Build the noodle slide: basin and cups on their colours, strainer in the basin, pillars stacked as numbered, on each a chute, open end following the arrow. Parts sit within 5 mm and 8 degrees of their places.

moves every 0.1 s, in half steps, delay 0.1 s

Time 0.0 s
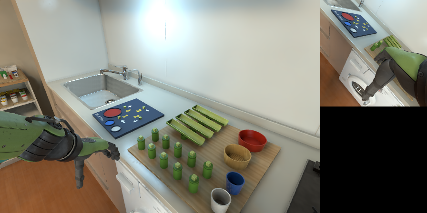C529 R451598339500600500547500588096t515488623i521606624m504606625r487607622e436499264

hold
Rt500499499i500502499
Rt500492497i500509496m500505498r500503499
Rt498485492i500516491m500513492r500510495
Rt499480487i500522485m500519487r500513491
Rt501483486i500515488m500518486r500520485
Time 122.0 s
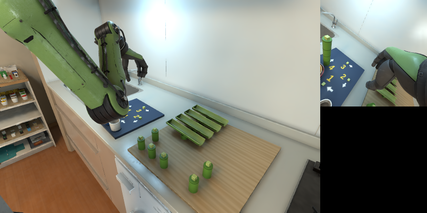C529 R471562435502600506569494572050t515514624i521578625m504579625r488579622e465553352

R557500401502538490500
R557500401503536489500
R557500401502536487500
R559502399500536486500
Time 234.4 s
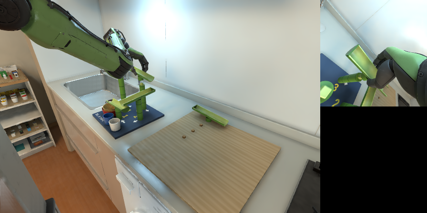C529 R470572484523594474577499564038t515521624i521573625m504575625r488567621e459540410

R504508497502500500500
hold
R500498498500500500500
R500500500t502529491i500482495m500489497
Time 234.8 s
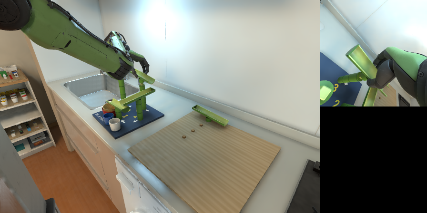C529 R470574483524594474577498564038t515521624i521573625m504575625r488567621e460541409

R498504500t503533489i500480494m500488496
R498510500500498500500t503534489i500479494
R498512498
R500512498
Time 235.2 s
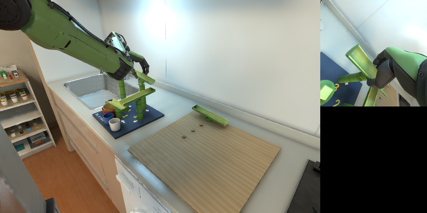C529 R470576483524594474576499565037t515521624i521572625m504575625r488567621e460541409

R500510500
R500510500
R500514500500500500500
R502516500
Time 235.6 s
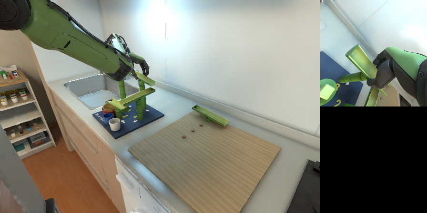C529 R470577483523594474576499565037t515522624i522572625m504575625r488567621e460542409

R502516500500500500500
R502518500
R502518500
hold
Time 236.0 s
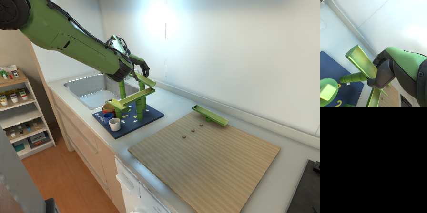C529 R470579483523594475576499565037t514522624i522572625m504575625r488567621e460542408

hold
Rt503526493i499485496m501491498
R502508500t501509498i500495499m500497499
R502506500t500499500i500501500m500501500r500501500
R500502500t500498500i500502500m500502500r500502500
R500486500t500497500i500503500m500503500r500504500
R500466500498500498500t500496500i500504500m500504500r500506500
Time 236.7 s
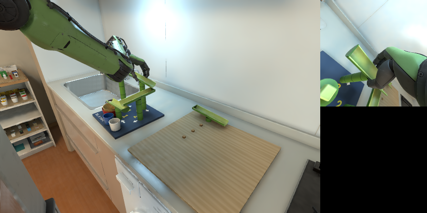C529 R470580483523594475576499565041t514520624i521574625m504577625r488567621e460543408

R500446502497496496500t500491500i500508500m500507500r500513500
R498442500495492495500t501493500i500507500m500504500
R498460500497492496500t501496500i500503500m500501500r500508501
Rt501500500
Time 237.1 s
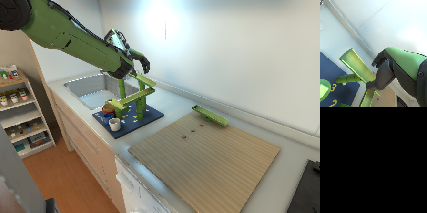C529 R471571484526593473574498567055t514512624i521581625m504583625r488579621e461540410

hold
hold
hold
hold
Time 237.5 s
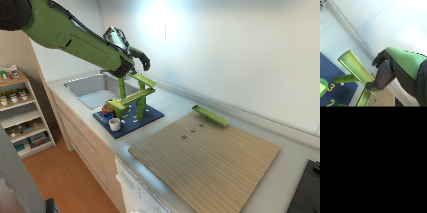C529 R471569484527593473573498568055t515512624i521581625m504582625r488582622e461539410

B501500497
B504500488
B509500474
R502500500 B514499459
B519499448
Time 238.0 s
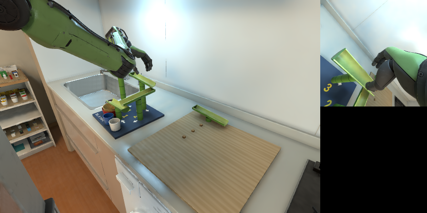C529 R476569482526593473576498565055t515512624i521581625m504582625r488582622e463539409

B522499439
B525499433
R500500500 B527498426
R502500499500502500500 B528498423
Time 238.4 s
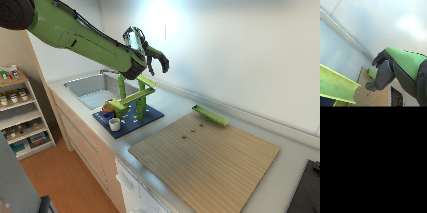C529 R500569473521592468586498551055t515512624i521581625m504582625r488582622e475539403

B527498423
B526498427
B524498431
B521499439
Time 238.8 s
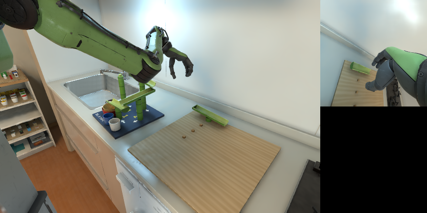C529 R527569456513592464595498530055t515512624i521581625m504582625r488582622e487539393

B517499448
R497498500500498500500 B513499460
B509499472
B504500486
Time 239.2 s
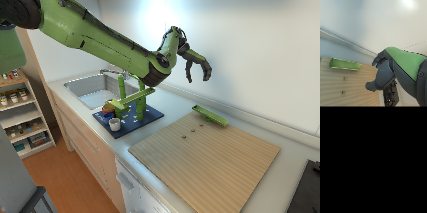C529 R543569441508592463599498516055t515512624i521581625m504582625r488582622e494539385

R497500500 B500500491
B499500488
B500500486
hold
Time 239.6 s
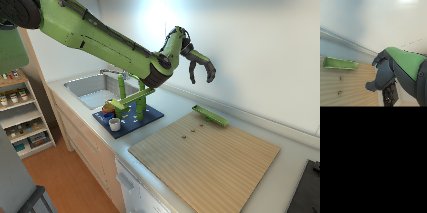C529 R546569437507592463599498513055t515512624i521581625m504582625r488582622e495539382

hold
hold
hold
hold
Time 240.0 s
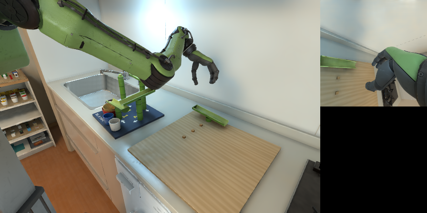C529 R547569434506592462599498511055t515512624i521581625m504582625r488582622e496539380

R499498499
hold
hold
hold
